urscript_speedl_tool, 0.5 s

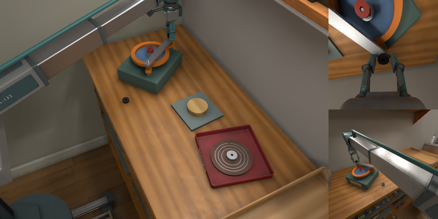R 23 746 1121, 0 100 0, -26 0 97, 39. Base. Camera 916, -1 75 66, 100 1 0

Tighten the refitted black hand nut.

speedl(in_tool([0.001, 0.001, 0.000, 0.00, 0.00, -0.10]), a=5)
rq_move(255)
set_base([0.000, 0.000, 0.000])
